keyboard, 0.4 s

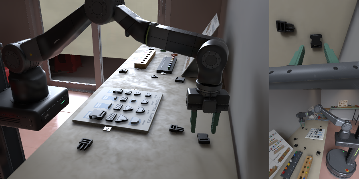R 203 410 628, 0 100 0, 100 0 -9, 48. Base. Camera 457, 0 41 91, 100 0 0

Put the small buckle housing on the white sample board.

> d4 f12 s6 e1
